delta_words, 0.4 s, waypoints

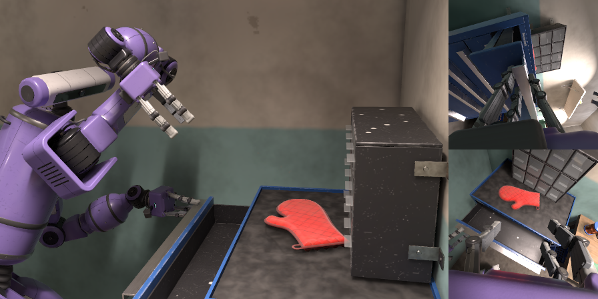R -119 222 1097, 65 76 2, 8 -4 -100, 94. L -127 587 1421, 87 -1 -49, -1 -100 0, 23. Camera 666, -1 26 96, 100 4 0

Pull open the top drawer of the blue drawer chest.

R right 9 down 55 away 4 tipnear 4 ccw 9 tipleft 13 close 20 L left 71 up 1 away 20 tipleft 1 close 23
